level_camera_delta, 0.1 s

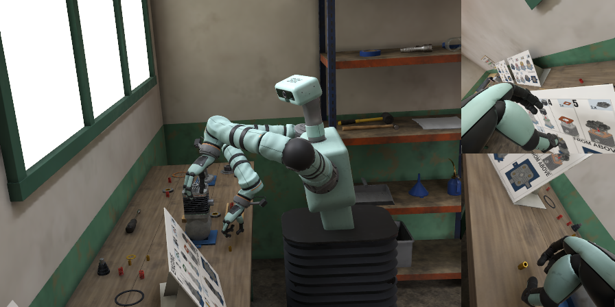R -46 837 1784, 0 100 0, -84 0 -53, 12, tips 14 22 91, 15 57 91, 5 36 62. L -142 556 1502, -9 100 -1, 54 6 84, 44, tips 13 -10 105, 18 -67 105, 4 -68 105. Base. Camera 886, -2 28 96, 100 7 0

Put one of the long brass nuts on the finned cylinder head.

R499501499500497500501t500500500i500500500m499500500 L500500500500500500501t500500500i500500500m500500500 B500500500
